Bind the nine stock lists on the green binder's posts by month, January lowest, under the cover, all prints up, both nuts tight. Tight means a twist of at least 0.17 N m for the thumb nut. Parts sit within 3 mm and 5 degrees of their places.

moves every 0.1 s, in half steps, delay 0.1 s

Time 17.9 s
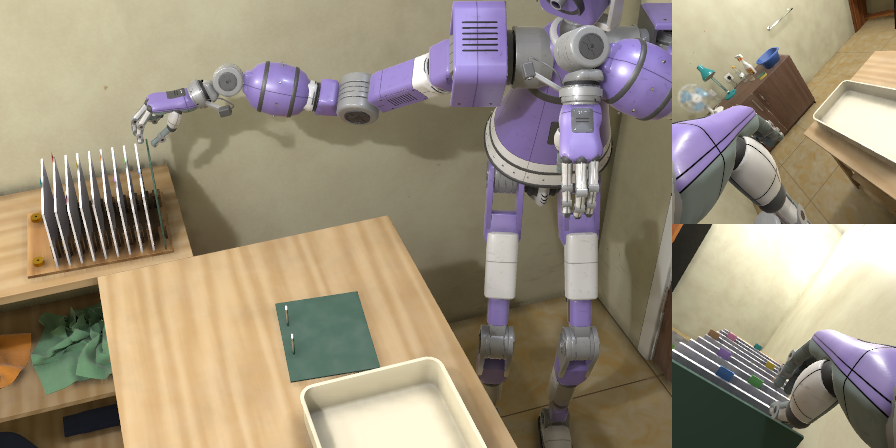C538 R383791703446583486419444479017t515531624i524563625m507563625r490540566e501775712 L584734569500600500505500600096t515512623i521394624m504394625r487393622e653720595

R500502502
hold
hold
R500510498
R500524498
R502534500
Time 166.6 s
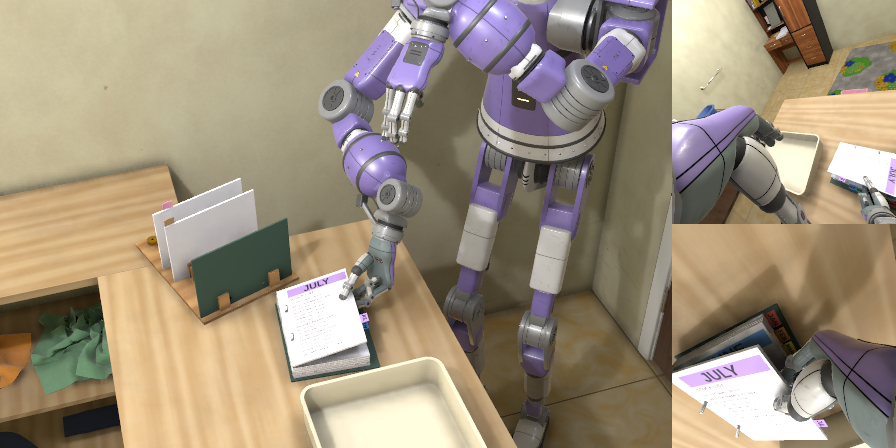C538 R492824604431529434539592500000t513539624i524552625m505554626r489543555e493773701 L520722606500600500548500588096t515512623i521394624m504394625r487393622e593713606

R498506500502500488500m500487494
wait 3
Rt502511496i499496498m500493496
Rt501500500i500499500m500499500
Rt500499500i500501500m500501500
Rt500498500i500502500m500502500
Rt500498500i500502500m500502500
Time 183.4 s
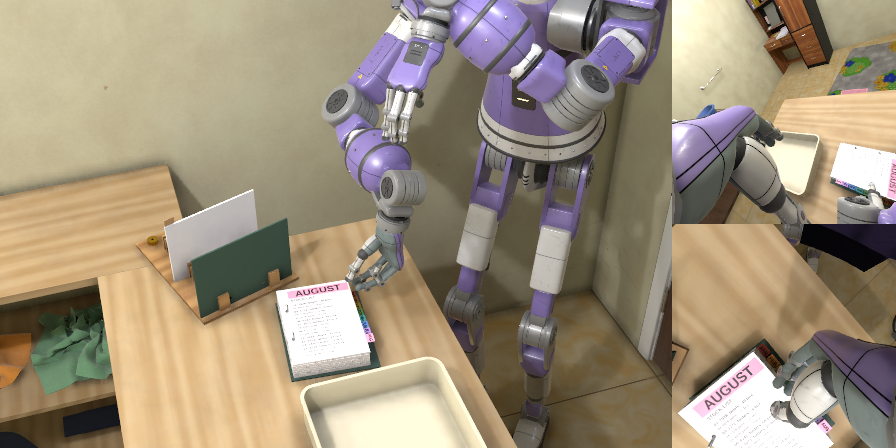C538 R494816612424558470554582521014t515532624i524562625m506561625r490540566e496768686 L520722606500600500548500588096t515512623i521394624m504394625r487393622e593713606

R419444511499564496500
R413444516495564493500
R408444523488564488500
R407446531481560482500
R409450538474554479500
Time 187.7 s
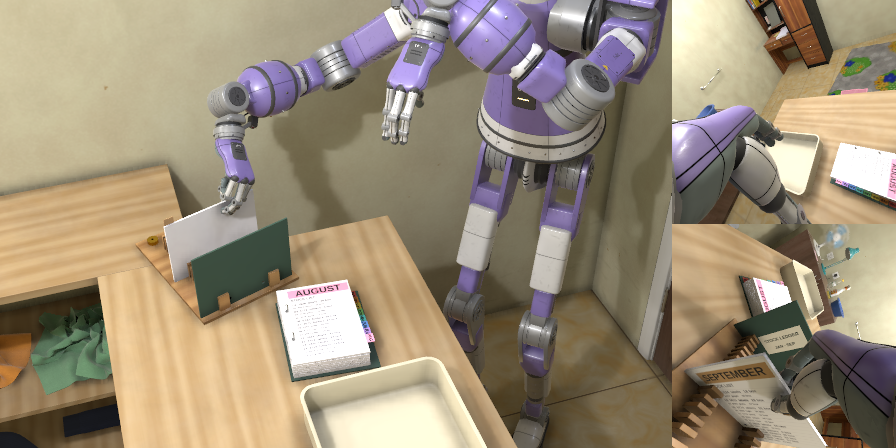C538 R430805656459587471558500419002t515537625i524554626m506554625r490540566e488769736 L520722606500600500548500588096t515512623i521394624m504394625r487393622e593713606

Rt502525490i497488495m499491495
Rt502523490i497487495m499490495r500500497
Rr500500497
hold
Rr500501497
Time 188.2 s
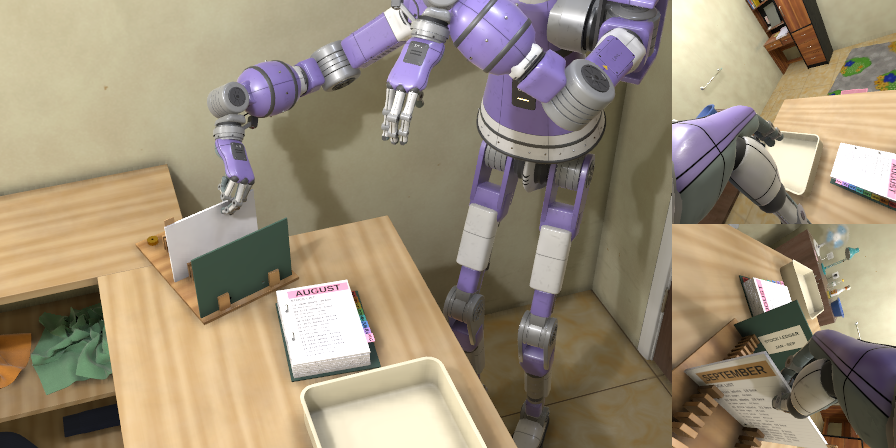C538 R431805656459587471558500418000t515540624i525554626m506554625r490541559e488769736 L520722606500600500548500588096t515512623i521394624m504394625r487393622e593713606

hold
R500496500
R500476500r500501498
R500450500
R500426498
R499416494504498503500t503522490r500501498
R499426485509492508500
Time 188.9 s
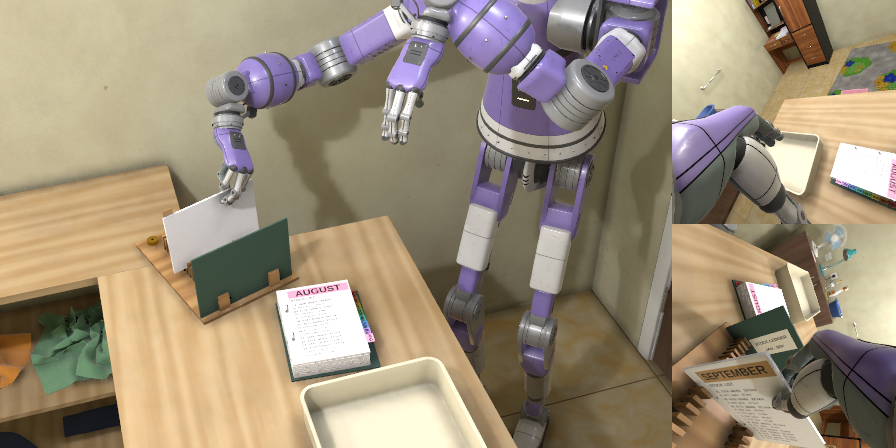C538 R431794656459587471558501419000t515540624i524553626m506554625r490542557e484764737 L520722606500600500548500588096t515512623i521394624m504394625r487393622e593713606

R499442475512486512500
R502440460519480520500
R506434446521474526500
R512436439523470531500
R519446441523468531500
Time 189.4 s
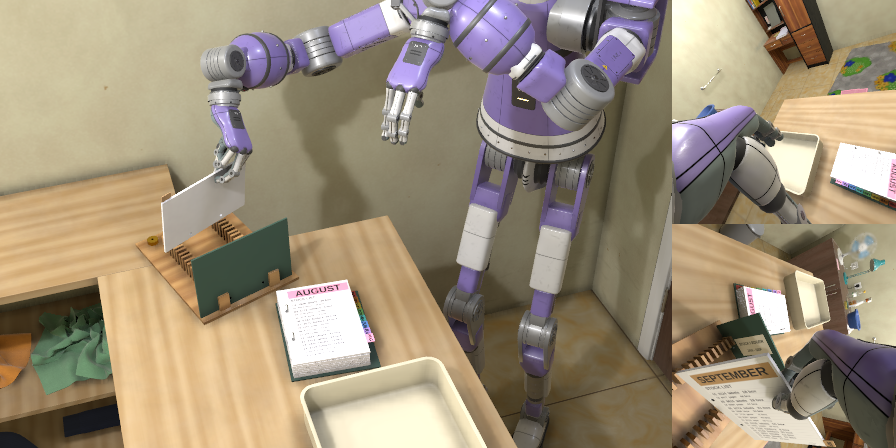C538 R431777646449583476569523431000t515540624i524553626m506554625r490543555e476753725 L520722606500600500548500588096t515512623i521394624m504394625r487393622e593713606

R525454442520466532500
R529460442518466534500
R533466443516466536500
R537472446514468535500
R543478447511468537500
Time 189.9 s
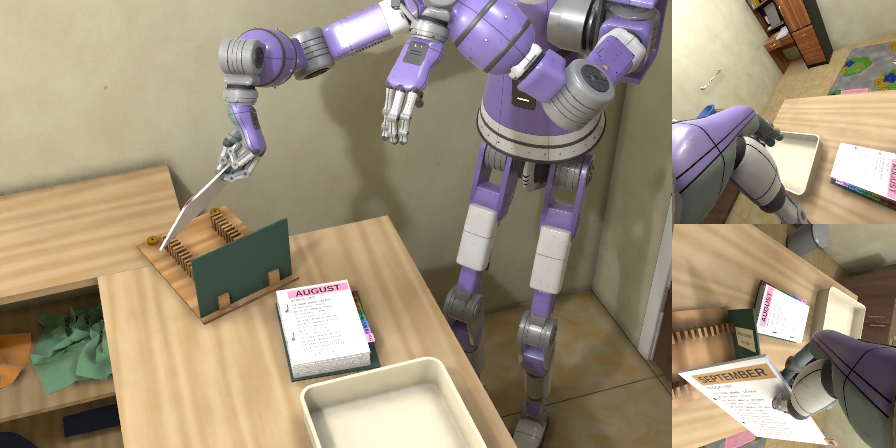C538 R437765631433568472573555460000t515540624i524553626m506554625r490543555e475748711 L520722606500600500548500588096t515512623i521394624m504394625r487393622e593713606

R546486452509468536500
R549494454507468538500
R551500455505468540500
R557508456503468539500
R560516461501470539500
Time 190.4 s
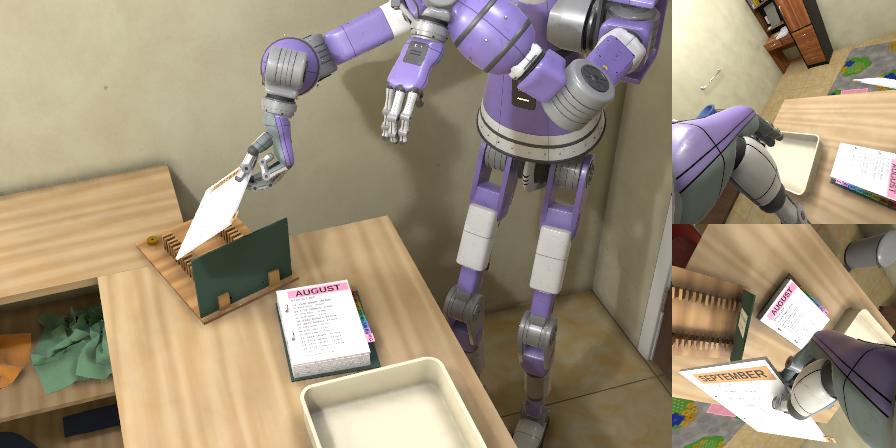C538 R450762618423546455557581484000t515539624i524553626m506554625r490543555e476749706 L520722606500600500548500588096t515512623i521394624m504394625r487393622e593713606

R568528462498470540500
R572538465496472540500t504523491
R577554468494476540500
R580568475495480538500
R577578482494488531500
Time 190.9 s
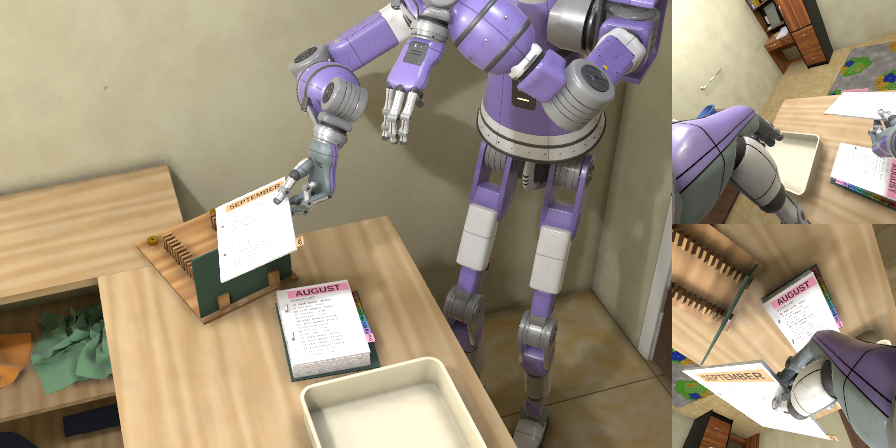C538 R468771608425516435527596493000t515539625i524552626m506554625r490543555e481759705 L520722606500600500548500588096t515512623i521394624m504394625r487393622e593713606

R574586488493494525500
R564594496495498517500
R553594502498498510500
R542588504
R531580506500500502500
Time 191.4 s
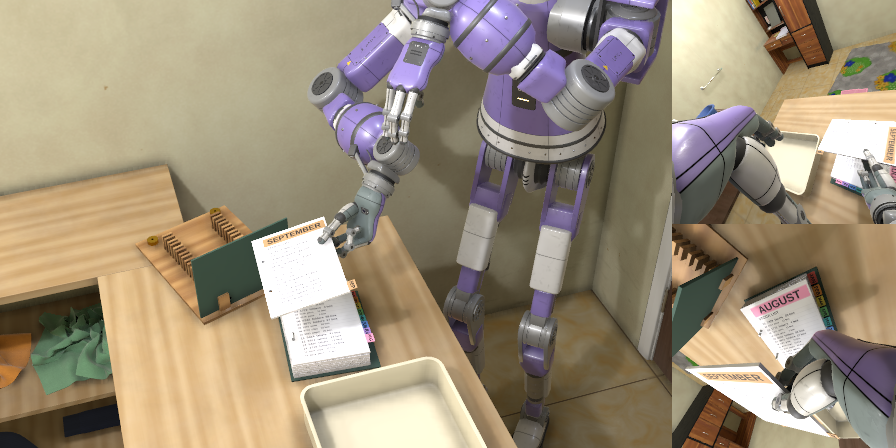C538 R486795606427501432511599491000t515539625i524552626m506554625r490543555e491772704 L520722606500600500548500588096t515512623i521394624m504394625r487393622e593713606

R521568506
R521568506t505524490i496488495
R517558505
R513550507
R506528503
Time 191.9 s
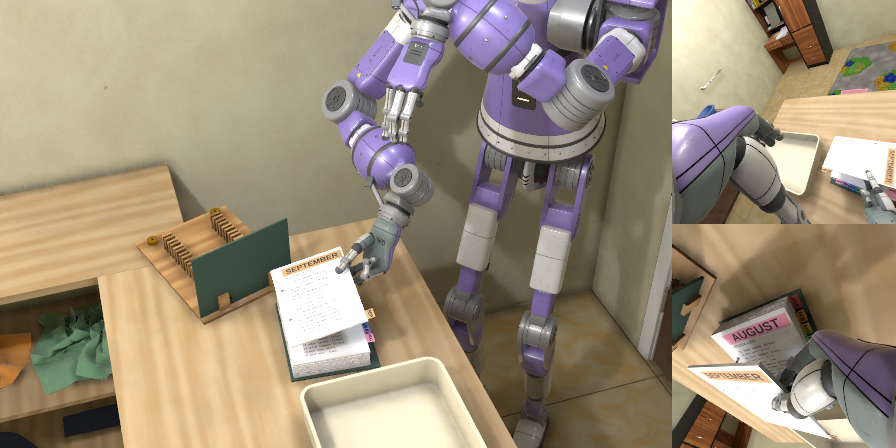C538 R492812607427501432510599490000t515539625i523553626m506554624r490543555e497778706 L520722606500600500548500588096t515512623i521394624m504394625r487393622e593713606

R502510500
hold
hold
R500500500501506496500
R500502500501512492500
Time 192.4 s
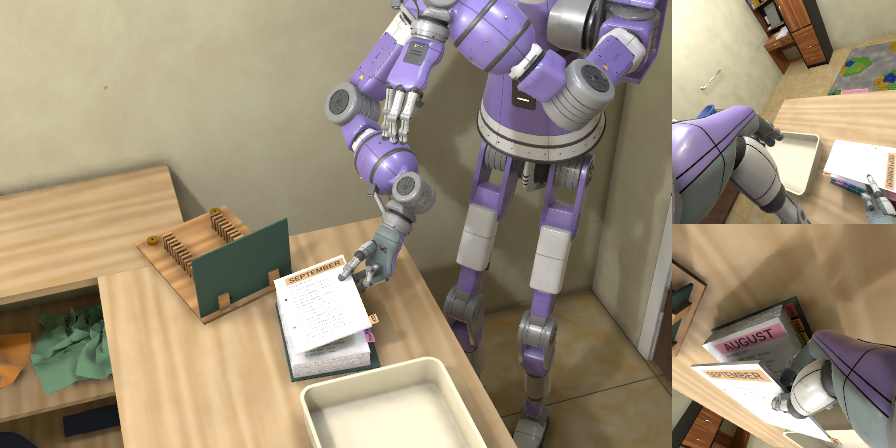C538 R492815608427501432510599491000t515539625i523553626m506554624r490543555e498778705 L520722606500600500548500588096t515512623i521394624m504394625r487393622e593713606

R500502500501510494500
hold
hold
hold
R500506500
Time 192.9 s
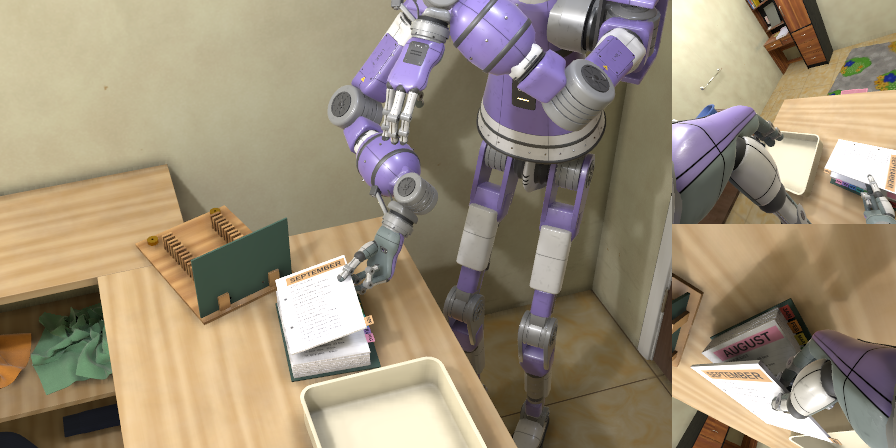C538 R492815608423505436513599491000t515539625i523553626m506554624r490543555e499779704 L520722606500600500548500588096t515512623i521394624m504394625r487393622e593713606

R500512498
R502514500
R500514500
R500514500
R500512500
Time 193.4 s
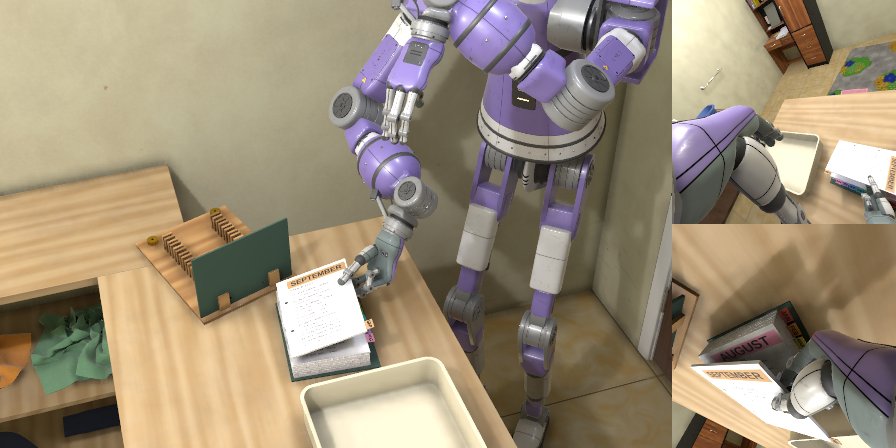C538 R492819608423504436513599491000t515539625i523553626m506554624r490543555e500780704 L520722606500600500548500588096t515512623i521394624m504394625r487393622e593713606

hold
hold
R500500500
hold
Rt504524490m500492496
R500498500499500496500
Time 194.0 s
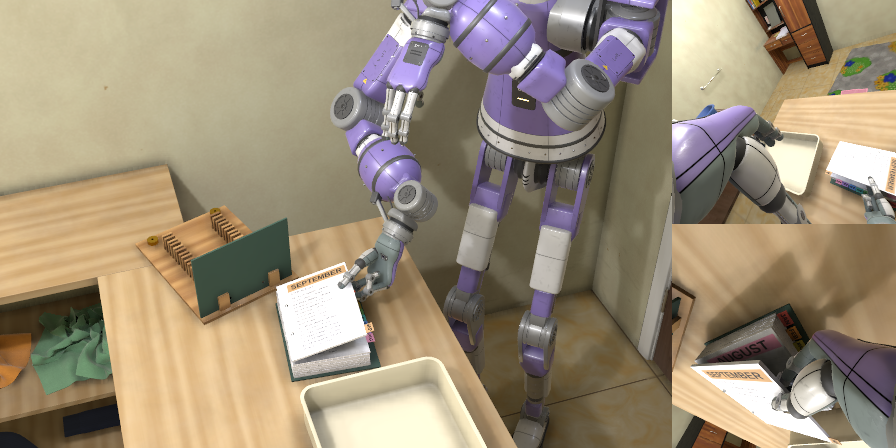C538 R492820608423504436513599491000t515539625i523553626m506554624r490543555e500780704 L520722606500600500548500588096t515512623i521394624m504394625r487393622e593713606

R500498500500500488500
R500500500503500482500
R500500500504500480500
R502502500504500478500
R500504500504500478500
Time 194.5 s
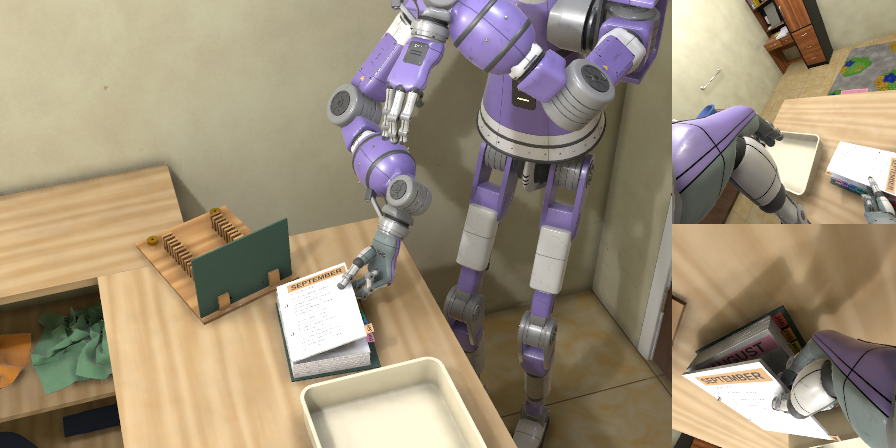C538 R492820608425518437528596493000t515539625i523552626m507554625r490543555e498778705 L520722606500600500548500588096t515512623i521394624m504394625r487393622e593713606

R500506500504500480500
R500508500504500480500
R500508500503500484500
Ri498489495m498489495
hold
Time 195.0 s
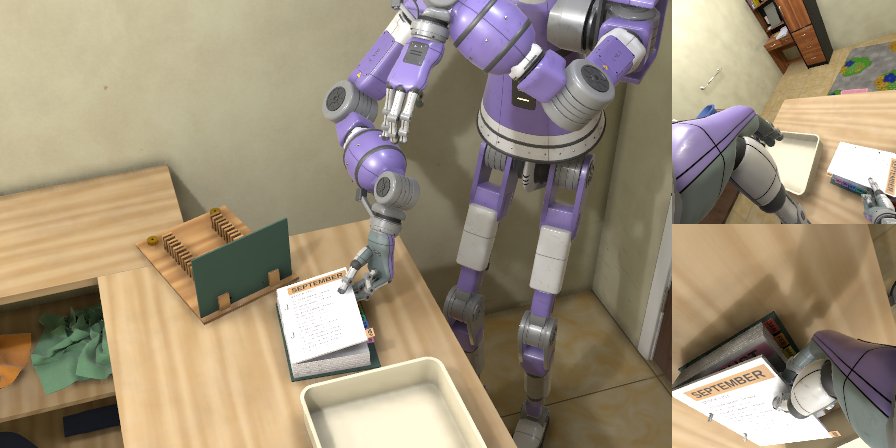C538 R492823608428530437542591496000t514540624i523552626m507556625r490543555e496777705 L520722606500600500548500588096t515512623i521394624m504394625r487393622e593713606

R500500500
hold
Rt503513496i499494498m499493497
Rt500501500i500499500m500499500
Rt500499500i500501500m500501500
Rt500499500i499501500m500502500
Rt500498499i499502499m500502499
Rt500498500i500503500m500502500
Rt501495500i500507500m500504500r500499503
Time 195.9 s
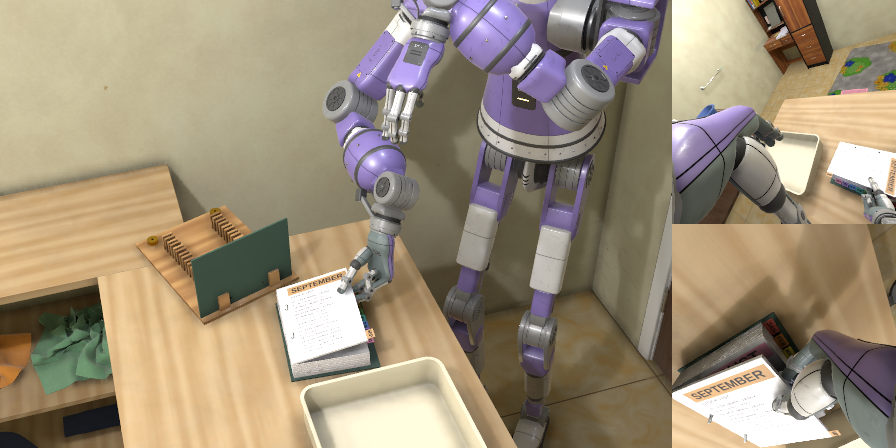C538 R492823608428530437541591496005t514537624i523555626m507559626r490543555e496777705 L520722606500600500548500588096t515512623i521394624m504394625r487393622e593713606

R500500500t501496500i501506500m500503500r500497506
Ri501503500m499502499r500498508
Rr500499506
R500500500506498499500r500500505
R502498500517494497500
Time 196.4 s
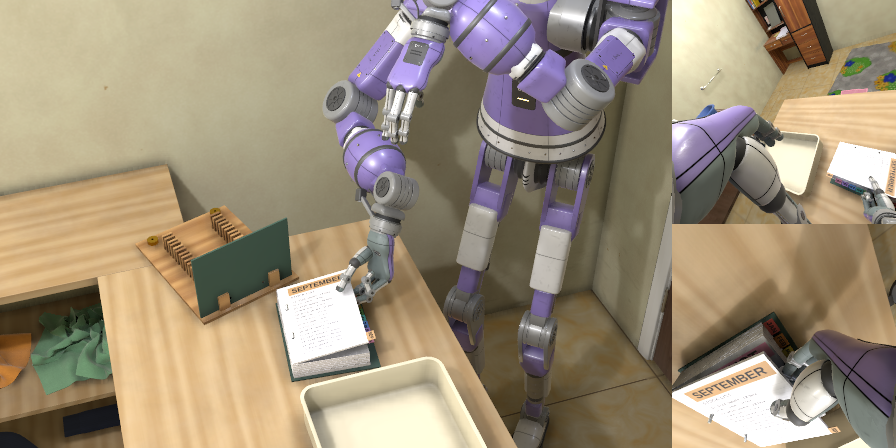C538 R492823608428530437542591496014t515533624i524561626m506562625r490540564e496777705 L520722606500600500548500588096t515512623i521394624m504394625r487393622e593713606

R502498500529490495500
R502496502540486495500
R502496502544486494500m500499500
R504496501540488495500
R509498506529490495500i500499499
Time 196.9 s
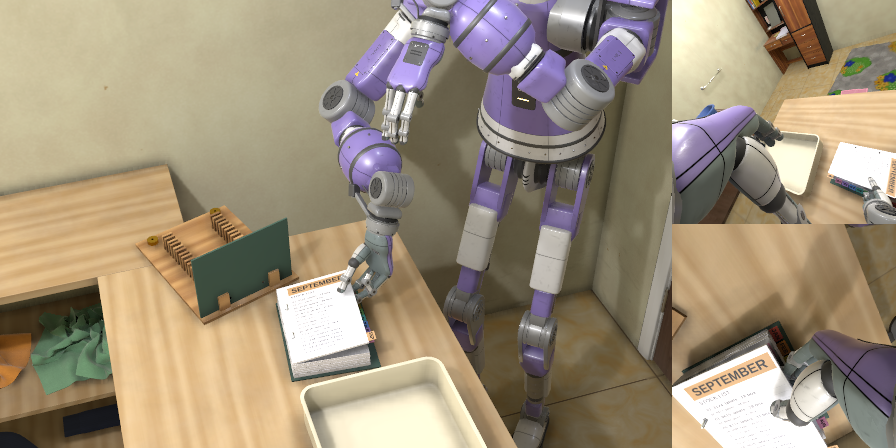C538 R493823609436551443544586528014t515533624i524561626m506562625r490540566e495771694 L520722606500600500548500588096t515512623i521394624m504394625r487393622e593713606

R523498519517494497500m500499500
R531500528t500499500i500500499
R533500531502502500500
R522496523500508500500i499500500
R502488509500518498500
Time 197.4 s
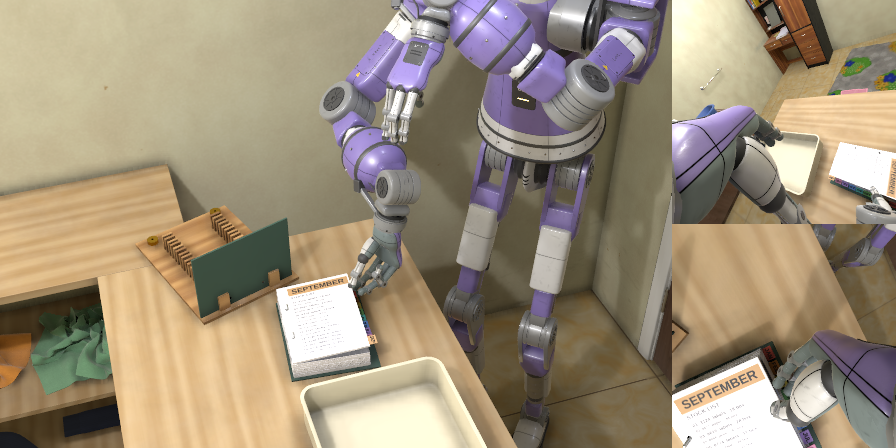C538 R499823614438558447544581538014t515532624i524561625m506561625r490540566e495772695 L520722606500600500548500588096t515512623i521394624m504394625r487393622e593713606

R482478499500530492500e506502489
R464466497501540484500
R449458499499546475500i501500500
R435450500496550469500
R427448507492552466500
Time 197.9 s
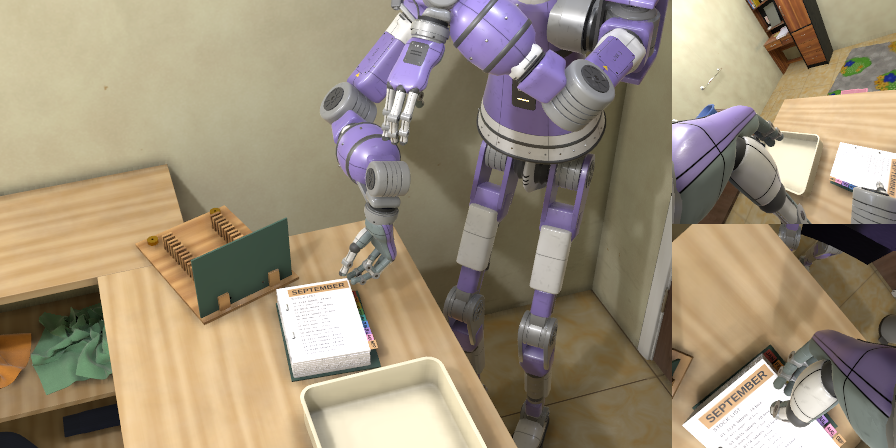C538 R491815615433567468565574520014t515532624i524561625m506561625r490540566e494770693 L520722606499600500548500588096t515512623i521394624m504394625r487393622e593713606

R425448510490550466500
R424448512486550465500
R424450514482550466500
R425452518479550470500
R425454522475550469500
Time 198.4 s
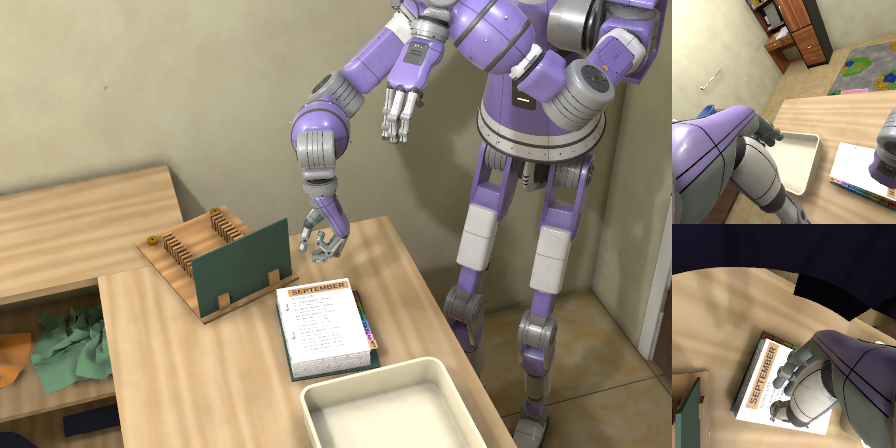C538 R472802619448584487584548477014t515532624i524561625m506561625r490540566e487764698 L520722606499600500548500588096t515512623i521394624m504394625r487393622e593713606

R428458525473548472500
R430458527470548474500
R436464528470546478500
R441468530469546482500
R456478526472538487500e507522546
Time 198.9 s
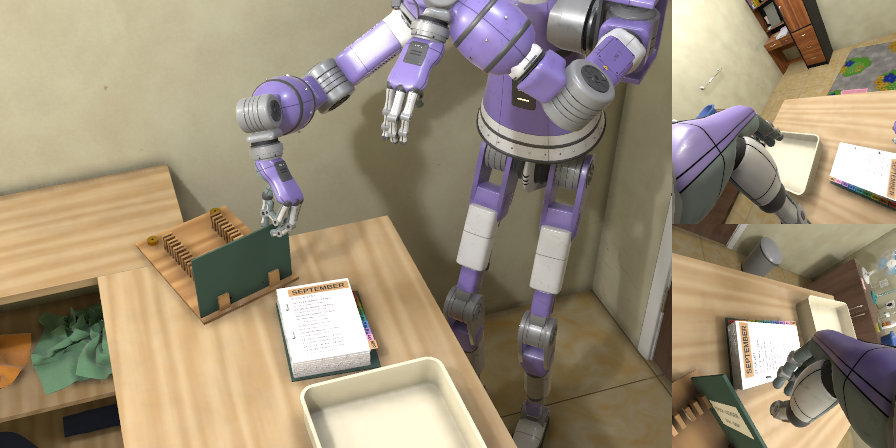C538 R454791626464592483572516433014t515532624i524561625m506561625r490540566e484764710 L520722606499600500548500588096t515512623i521394624m504394625r487393622e593713606

R470486521476530489500
R485496513485518493500
R493498507492508499500
hold
hold
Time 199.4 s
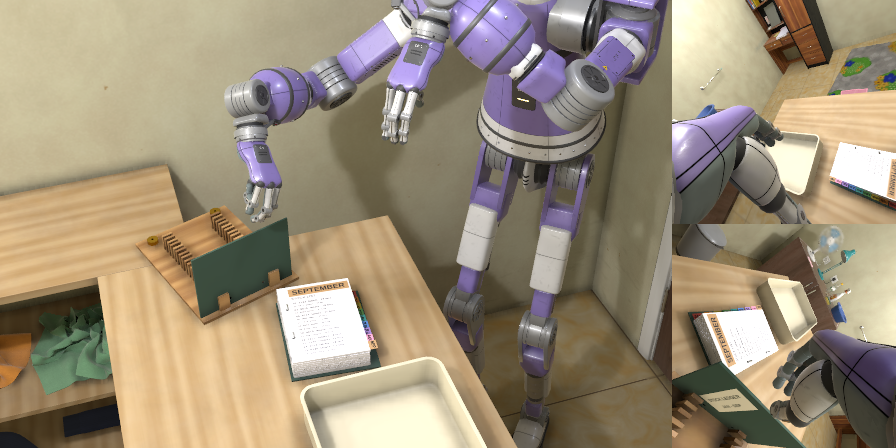C538 R448789629466591476558500419014t515532624i524561625m506561625r490540566e486768716 L520722606499600500548500588096t515512623i521394624m504394625r487393622e593713606

R502500498502500500500
hold
R500500500
R500510500t500497500i500503500m500503500
R500528500
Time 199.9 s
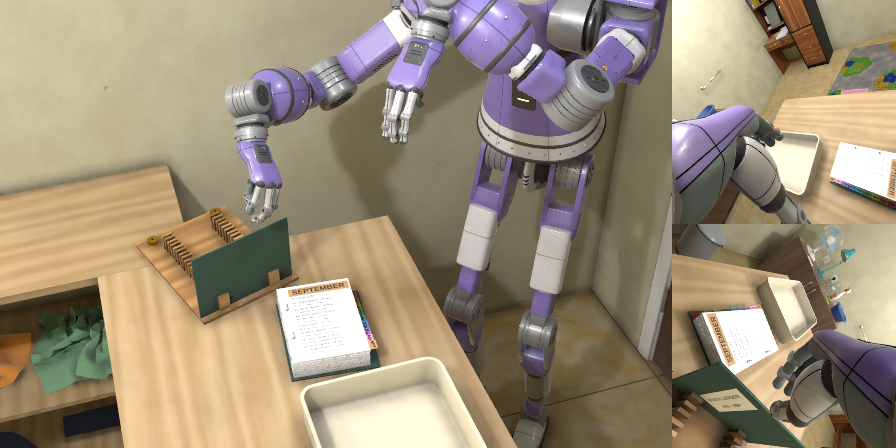C538 R448789629466591477558501419014t515532624i524561625m506561625r490540566e486768716 L520722606500600500548500588096t515512623i521394624m504394625r487393622e593713606

R500544500
R500552500
R500550500
R500548500
R500536500
